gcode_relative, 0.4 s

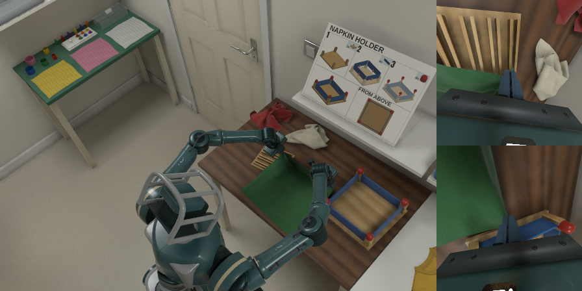R 673 -144 820, 38 -1 -93, 93 0 38, 2. L 671 140 815, 37 1 -93, 93 -1 37, 2. Base. Camera -169 -654 2369, 33 53 -78, 73 -67 -14

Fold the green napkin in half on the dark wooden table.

T1 G91 G1 X-3.9 Y0.5 Z4.7 A0.0 B0.0 C-0.2 S2.3
T2 G91 G1 X-2.9 Y-0.3 Z3.0 A0.0 B0.0 C0.0 S0.0
